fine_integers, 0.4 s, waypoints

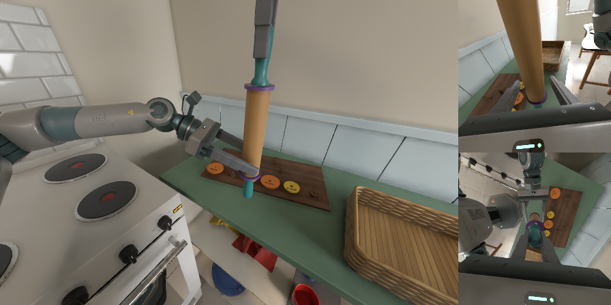R 483 -45 426, 1 0 -100, 95 -32 1, 29. L 486 -47 182, -12 -90 -42, -99 13 0, 80. Base. Head 2 31. Camera 145 4 411, 85 3 -52, 4 -100 0
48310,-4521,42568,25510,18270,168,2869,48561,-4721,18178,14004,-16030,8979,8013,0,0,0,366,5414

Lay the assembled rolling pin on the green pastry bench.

48288,-4522,42749,25510,18269,184,1564,48503,-4628,25124,14056,-16078,8904,8013,19,-11,0,364,5417
